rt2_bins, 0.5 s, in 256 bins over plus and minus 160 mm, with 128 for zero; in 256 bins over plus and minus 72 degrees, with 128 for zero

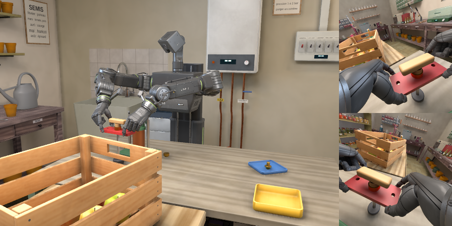R 704 -32 992, 2 43 -90, 100 -5 0, 33, tips 12 10 105, 13 73 107, 5 38 53, -9 35 47, -18 35 42. L 710 79 990, -2 -44 -90, -100 5 0, 34, tips 12 -7 105, 12 -70 105, 5 -37 52, -9 -36 47, -18 -35 43. Base. Camera 1690 733 1302, -88 -42 -20, -43 90 1

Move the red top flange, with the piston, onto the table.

0 128 128 58 128 128 128 199 128 128 128 128 128 128 128 128 128 128 128 128 128 128 128 128 128 58 128 128 128 195 128 128 128 128 128 128 128 128 128 128 128 128 128 128 128 128 128 128
